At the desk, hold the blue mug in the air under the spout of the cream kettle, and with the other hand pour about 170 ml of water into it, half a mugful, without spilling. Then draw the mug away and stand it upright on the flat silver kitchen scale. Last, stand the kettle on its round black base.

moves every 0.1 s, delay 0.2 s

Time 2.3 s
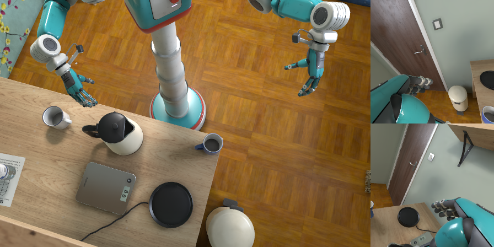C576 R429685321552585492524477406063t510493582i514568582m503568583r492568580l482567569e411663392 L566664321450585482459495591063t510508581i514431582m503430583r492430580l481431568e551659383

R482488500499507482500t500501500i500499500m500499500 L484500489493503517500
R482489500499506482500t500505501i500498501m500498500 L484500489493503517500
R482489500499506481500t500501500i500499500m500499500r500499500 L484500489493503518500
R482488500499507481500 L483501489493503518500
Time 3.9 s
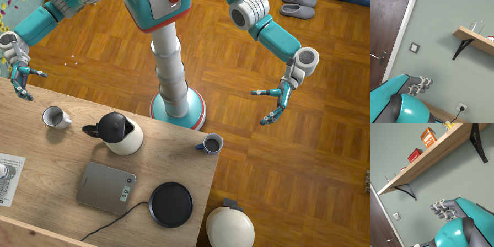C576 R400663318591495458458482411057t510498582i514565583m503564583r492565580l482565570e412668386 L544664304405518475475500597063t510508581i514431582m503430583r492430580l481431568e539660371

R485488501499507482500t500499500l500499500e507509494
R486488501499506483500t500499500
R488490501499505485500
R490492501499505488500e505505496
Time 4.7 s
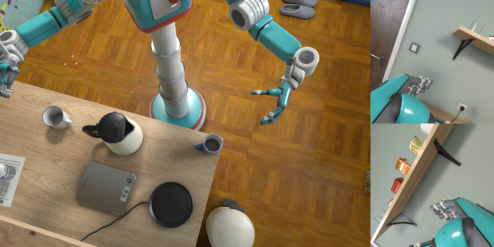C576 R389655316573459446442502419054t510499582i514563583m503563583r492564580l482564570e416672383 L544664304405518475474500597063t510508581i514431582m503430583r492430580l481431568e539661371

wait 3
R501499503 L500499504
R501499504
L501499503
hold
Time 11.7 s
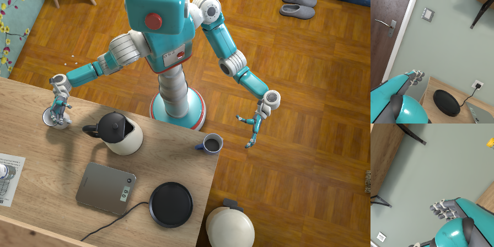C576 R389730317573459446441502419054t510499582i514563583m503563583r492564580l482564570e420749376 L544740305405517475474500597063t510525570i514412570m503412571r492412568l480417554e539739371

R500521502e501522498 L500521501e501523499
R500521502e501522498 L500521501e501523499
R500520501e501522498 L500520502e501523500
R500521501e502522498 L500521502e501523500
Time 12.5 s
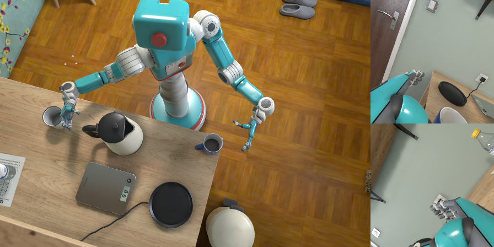C576 R389748317573459446441502419054t510499582i514563583m503563583r492564580l482564570e421767374 L544758305405517475475500597063t510525570i514412570m503412571r492412568l480417554e539760371

R500508502e501511499 L500508502e501511500
R500505501e501506499 L500504502e501505500
Re502503499
hold
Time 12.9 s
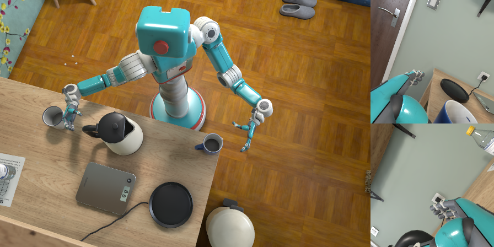C576 R389754317573459446441502419054t510499582i514563583m503563583r492564580l482564570e421774374 L544763305405517475475500597063t510525570i514412570m503412571r492412568l480417554e540768371

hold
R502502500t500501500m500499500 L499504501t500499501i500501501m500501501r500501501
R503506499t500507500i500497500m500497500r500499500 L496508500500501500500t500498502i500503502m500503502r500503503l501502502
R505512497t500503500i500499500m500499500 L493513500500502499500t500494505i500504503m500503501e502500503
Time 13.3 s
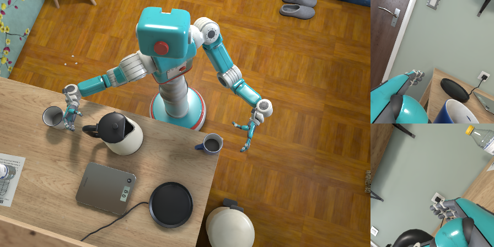C576 R389754317573459446441502419054t510499582i514563583m503563583r492564580l482564570e421775373 L544763305405517475475500597063t510525570i514412570m503412571r492412568l480417554e540768371

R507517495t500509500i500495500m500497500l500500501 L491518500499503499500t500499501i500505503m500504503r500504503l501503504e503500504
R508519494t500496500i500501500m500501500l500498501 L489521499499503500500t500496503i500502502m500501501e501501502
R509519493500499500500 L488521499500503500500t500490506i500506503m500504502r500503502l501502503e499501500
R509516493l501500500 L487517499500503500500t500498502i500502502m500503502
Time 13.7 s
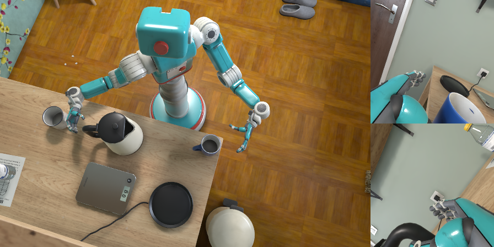C576 R391759315573458446441502419047t510504583i514561583m503561583r492563580l481564570e423776372 L541769304404518477477500597063t510521573i514416573m503415573r492415571l480419557e540769373

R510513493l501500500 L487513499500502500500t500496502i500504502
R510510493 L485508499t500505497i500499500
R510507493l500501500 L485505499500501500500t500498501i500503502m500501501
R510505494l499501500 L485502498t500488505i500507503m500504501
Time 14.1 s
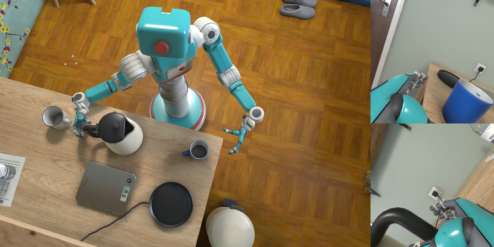C576 R395766312574458447442502419052t510500583i514562583m503562583r492563580l482563570e426778370 L536776303403518481481500598063t510517576i513420576m503419575r492418573l481421559e539770372

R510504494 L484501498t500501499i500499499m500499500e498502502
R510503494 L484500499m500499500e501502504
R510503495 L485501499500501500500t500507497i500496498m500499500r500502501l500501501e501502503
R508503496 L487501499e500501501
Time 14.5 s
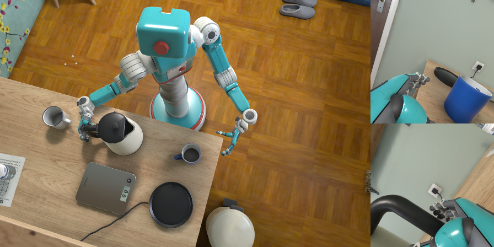C576 R399769309574458447442502418053t510500583i514562583m503562583r492563580l481564570e429780368 L529778302403518482482500598063t510511579i513425578m503421576r492418573l481421559e536771373

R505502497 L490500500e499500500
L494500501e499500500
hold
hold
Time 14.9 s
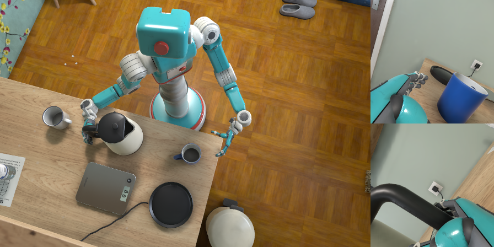C576 R402770306574459447442502418053t510500583i514562583m503562583r492563580l481563570e432780368 L523779301403518483483500599063t510518576i513420576m503420576r492420574l481422560e536772374

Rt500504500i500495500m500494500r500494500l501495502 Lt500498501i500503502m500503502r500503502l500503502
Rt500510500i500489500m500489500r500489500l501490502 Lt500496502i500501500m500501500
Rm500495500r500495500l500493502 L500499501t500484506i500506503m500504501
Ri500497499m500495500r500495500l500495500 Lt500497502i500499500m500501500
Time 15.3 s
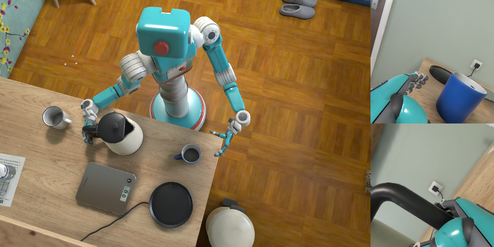C576 R402770306574459447442502418048t510502583i514559583m503559583r492560580l482561571e432781367 L523779301403518483483500599063t510517576i513422577m503421577r492421575l481424562e536772374

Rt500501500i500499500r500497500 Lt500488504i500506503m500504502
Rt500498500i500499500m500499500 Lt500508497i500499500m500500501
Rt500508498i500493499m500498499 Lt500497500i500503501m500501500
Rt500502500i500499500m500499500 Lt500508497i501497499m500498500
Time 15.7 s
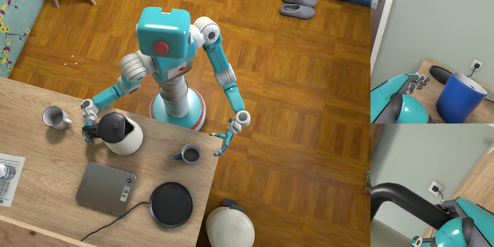C576 R402770306574459447442502419034t510509583i514553583m503553583r492553580l482553572e432781367 L523779301403518483483500599063t510507581i513425578m503424578r492423576l481425562e536772374

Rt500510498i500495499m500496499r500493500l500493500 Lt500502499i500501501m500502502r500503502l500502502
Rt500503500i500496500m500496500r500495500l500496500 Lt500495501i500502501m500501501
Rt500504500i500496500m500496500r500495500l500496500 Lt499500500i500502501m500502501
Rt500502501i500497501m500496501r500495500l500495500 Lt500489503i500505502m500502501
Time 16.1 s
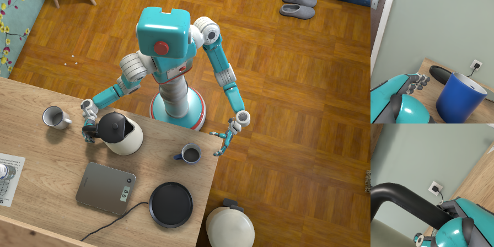C576 R402770306574458447442502419024t510515582i514548582m503550582r492549580l482550572e432781367 L523779301403518483483500599063t510512579i514425579m503424579r492424577l481426563e536772374

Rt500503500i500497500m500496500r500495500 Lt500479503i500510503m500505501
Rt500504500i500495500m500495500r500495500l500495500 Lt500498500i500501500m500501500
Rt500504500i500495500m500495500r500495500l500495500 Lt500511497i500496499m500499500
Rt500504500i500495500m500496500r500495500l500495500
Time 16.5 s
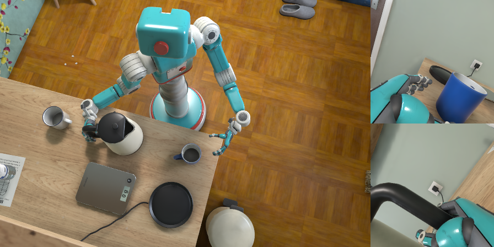C576 R402770306574458447442502419016t510518582i514543583m503545583r492543580l482545572e432781367 L523779301403518483483500599057t510497583i514433581m503428580r492426578l481427564e536772374

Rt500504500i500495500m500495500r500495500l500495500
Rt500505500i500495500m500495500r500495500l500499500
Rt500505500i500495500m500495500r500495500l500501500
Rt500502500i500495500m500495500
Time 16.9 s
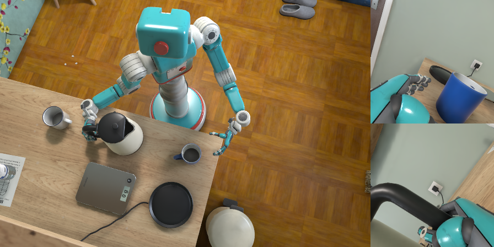C576 R402770306574458447442502418007t510522582i514538583m503540583r492538580l482540572e432781367 L523779301403518483483500599063t510511579i514427580m503426580r492426578l481427564e536772374

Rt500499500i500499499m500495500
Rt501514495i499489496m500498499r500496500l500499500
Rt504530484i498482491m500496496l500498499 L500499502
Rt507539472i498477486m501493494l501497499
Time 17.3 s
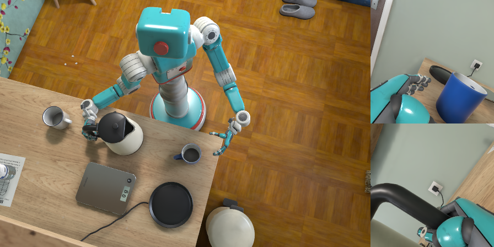C576 R402770306574458447442502418005t510521583i514538584m503534583r492533580l482540572e432781367 L523779301403518483483500599063t510512579i514426580m503426580r492426578l481427564e536772374

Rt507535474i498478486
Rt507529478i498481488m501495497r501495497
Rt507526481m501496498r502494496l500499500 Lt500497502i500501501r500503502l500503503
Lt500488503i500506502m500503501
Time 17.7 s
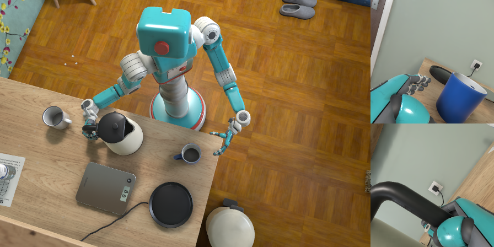C576 R403770306574459447442502418000t509532579i514531581m502531579r492530581l482538571e432781368 L523779301403518483483500599063t510512579i514426580m503426580r492426578l481427564e536772374

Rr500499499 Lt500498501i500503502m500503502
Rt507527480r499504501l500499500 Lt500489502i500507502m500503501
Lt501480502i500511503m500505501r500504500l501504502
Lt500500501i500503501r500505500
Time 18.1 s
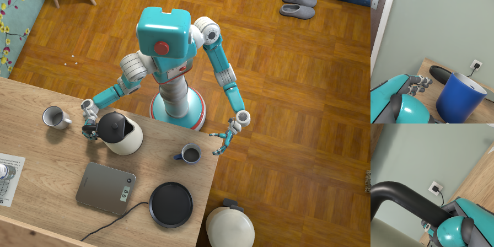C576 R403770306574459447442502419000t509531579i514531581m502531580r493525578l482537572e432781368 L523779301403518483483500599063t510506581i514430582m503428582r492429580l481430567e536772374

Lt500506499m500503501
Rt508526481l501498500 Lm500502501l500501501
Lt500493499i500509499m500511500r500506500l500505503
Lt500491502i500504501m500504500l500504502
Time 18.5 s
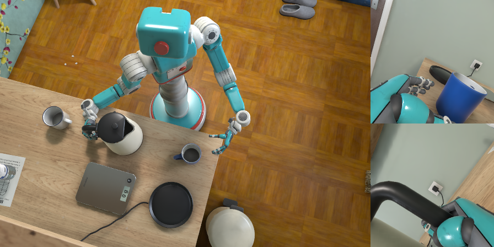C576 R403770306574459446442502419000t509531579i514531581m502531580r493529578l482537572e432781368 L523779301403518483483500599057t510501583i514435583m503433582r492433580l482434569e536772374

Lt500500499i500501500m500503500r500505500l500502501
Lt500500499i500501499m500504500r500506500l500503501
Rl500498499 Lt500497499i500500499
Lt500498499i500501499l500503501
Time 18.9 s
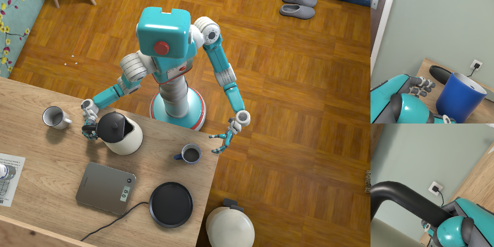C576 R403770306574459446442502419000t509531579i514531581m502530580r493529578l482536572e432781368 L523779301403518483483500599049t510497584i514439584m503438583r492439580l482437571e536772374

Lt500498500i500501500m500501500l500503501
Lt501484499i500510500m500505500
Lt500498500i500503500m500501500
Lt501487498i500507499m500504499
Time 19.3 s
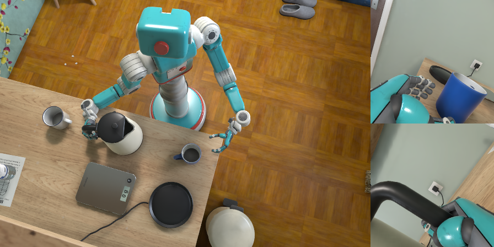C576 R403770306574459446442502419000t509531579i514531581m502530580r493529578l482535571e432781367 L523779301403518483483500599044t510496582i514440583m503443583r492444580l482441572e536772374

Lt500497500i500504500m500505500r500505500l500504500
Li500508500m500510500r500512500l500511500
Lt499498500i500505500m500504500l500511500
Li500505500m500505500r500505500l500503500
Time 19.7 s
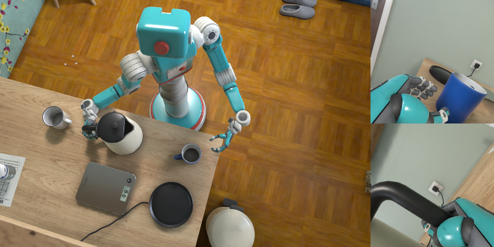C576 R403770306574459447442502419000t509531579i514531581m502530580r493529578l482535571e432781367 L523779301403518483483500599026t511484582i514448582m503448582r492445580l482443572e536772374

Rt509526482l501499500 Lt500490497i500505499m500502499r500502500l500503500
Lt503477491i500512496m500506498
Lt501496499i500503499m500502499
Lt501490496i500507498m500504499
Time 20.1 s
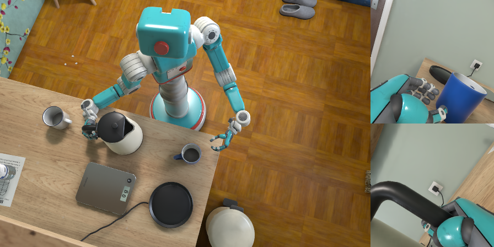C576 R403770306574459447442502419000t509531579i514531581m502530579r493529578l482535571e432781367 L523779301403518483483500599013t510478581i514456582m503455582r492455580l482453573e536772374

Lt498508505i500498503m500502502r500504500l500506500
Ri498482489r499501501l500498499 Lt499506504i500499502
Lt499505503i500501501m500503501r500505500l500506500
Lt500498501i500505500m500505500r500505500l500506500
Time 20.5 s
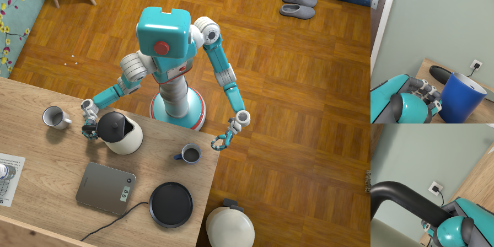C576 R402770306574459447442502419000t509531579i514531582m502530579r493529578l482534571e432781367 L523779301403518483483500599002t510472580i514461582m503459582r492457580l481457573e536772374

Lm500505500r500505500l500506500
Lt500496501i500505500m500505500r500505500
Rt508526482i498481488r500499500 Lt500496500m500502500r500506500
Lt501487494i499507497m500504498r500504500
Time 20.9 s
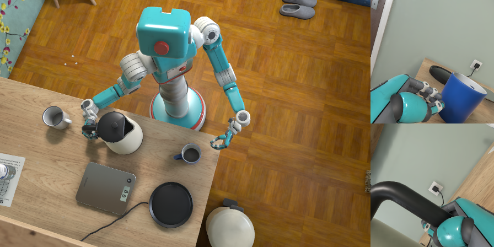C576 R402770306574459447442502419000t510531579i514532582m502530579r492530579l482533570e432781367 L523779301403518483483500599000t510473582i514464583m503464583r492463580l481465573e536772374

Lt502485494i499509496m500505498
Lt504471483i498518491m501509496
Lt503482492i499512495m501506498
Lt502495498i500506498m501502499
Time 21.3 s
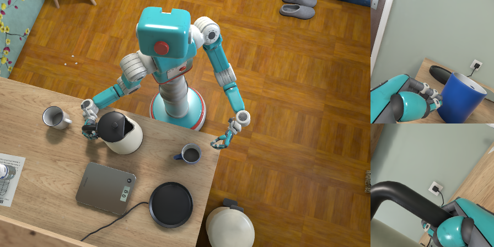C576 R403770306574459447442502419000t510531579i514532582m502530579r492529579l482533570e432781367 L523779301403518483483500599000t509469582i513466583m502467582r492468580l481466573e536772374

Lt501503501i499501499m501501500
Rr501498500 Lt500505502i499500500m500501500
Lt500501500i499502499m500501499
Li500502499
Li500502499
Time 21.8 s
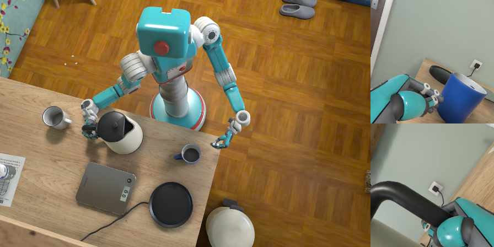C576 R403770306574459447442502419000t510531579i514532582m502530579r492529579l482533570e432781367 L523779301403518483483500599000t509464580i515468582m502468583r492468580l481466573e536772374

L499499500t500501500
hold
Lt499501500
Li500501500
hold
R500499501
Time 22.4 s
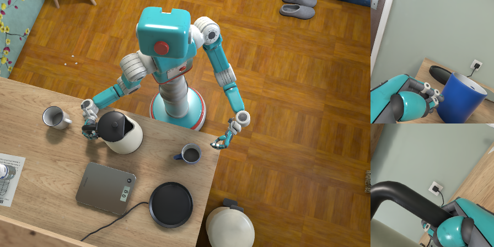C576 R403770306574459447442502419000t510531579i514532582m502530579r492528580l482533570e432781367 L523779300403518483483500599000t509465580i516468582m502468582r492468580l481466573e536772374

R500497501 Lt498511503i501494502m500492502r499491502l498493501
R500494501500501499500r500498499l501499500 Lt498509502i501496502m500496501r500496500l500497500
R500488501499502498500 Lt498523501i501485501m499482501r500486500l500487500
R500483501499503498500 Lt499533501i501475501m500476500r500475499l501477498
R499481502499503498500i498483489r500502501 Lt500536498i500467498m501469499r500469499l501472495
